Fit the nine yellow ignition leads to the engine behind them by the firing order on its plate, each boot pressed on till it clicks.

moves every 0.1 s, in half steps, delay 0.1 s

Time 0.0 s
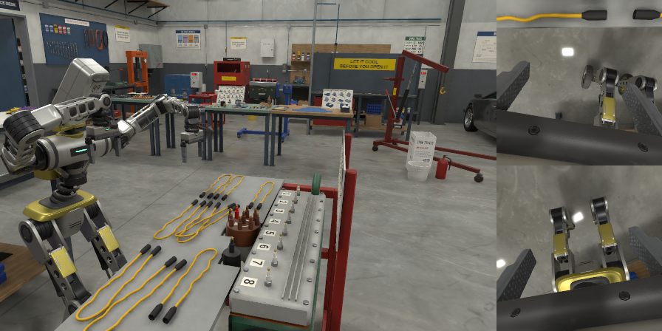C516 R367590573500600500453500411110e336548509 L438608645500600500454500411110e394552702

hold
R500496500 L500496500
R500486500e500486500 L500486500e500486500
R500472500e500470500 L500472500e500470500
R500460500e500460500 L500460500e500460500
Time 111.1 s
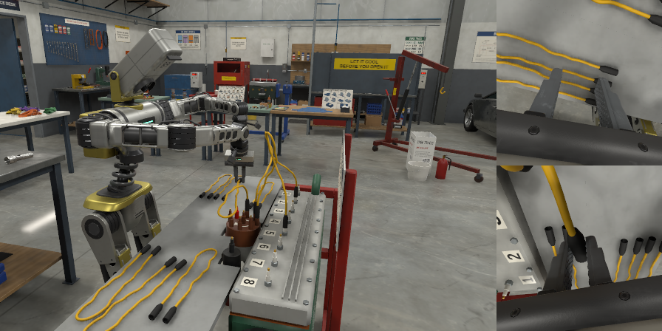C516 R495609585501598519400500505017e451549517 L492604648500600499484499401040e443550701

R515408450475478499500
R517414448473476499500
R516426446472476497500
R518438445472476495500
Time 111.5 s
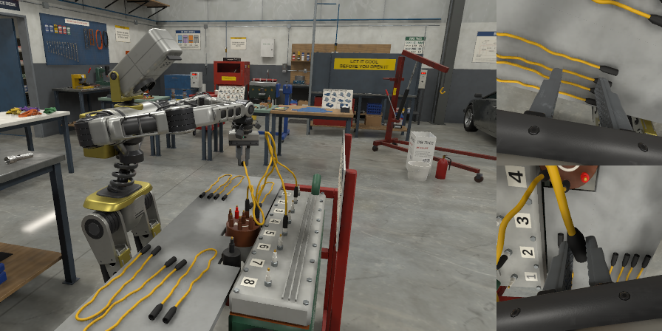C516 R498590574500600500401500488017e450538521 L492604648500600499484499401040e443550701

R517452443471476494500
R517464443471476494500
R517476443471476494500
R520484445473476491500
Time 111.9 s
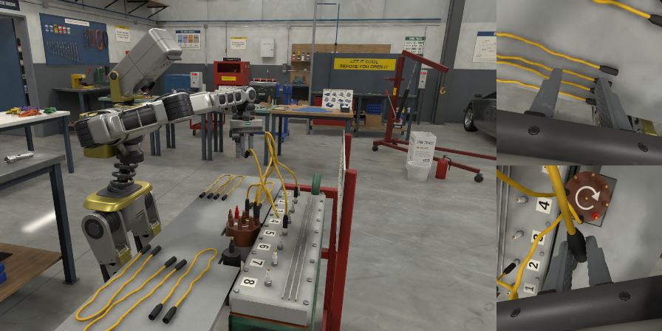C516 R502580562506598480405500470017e448531521 L492604648500600499484499401040e443550701

R518494445474476489500
R518498445473476487500e492480477
R518504445473476487500e491482474
R518510447475476486500
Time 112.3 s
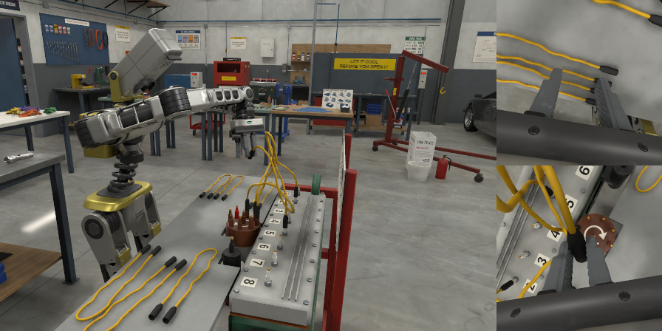C516 R506579550519591463412500453017e446527516 L492604648500600499484499401040e443549701

R518518447477476486500
R518524445477478484500
R518530445479478483500
R518538445478476481500
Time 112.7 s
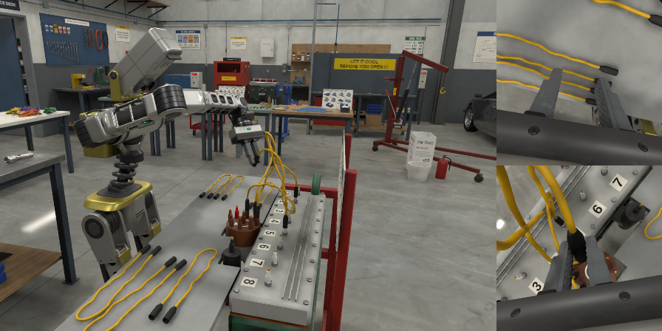C516 R510583538537580453421500439017e444527508 L492604648500600499484499401040e443549701

R518548445480476481500
R518556447480476481500
R518564447482476480500
R518570447481476478500
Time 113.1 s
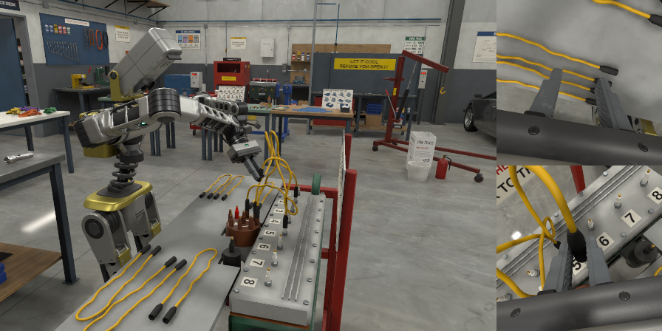C516 R514594526556566450434500425017e442531500 L492604648500600499484499401040e443549701

R518574447483476478500
R521574448485476477500
R524576454489480482500
R529576463492486488500
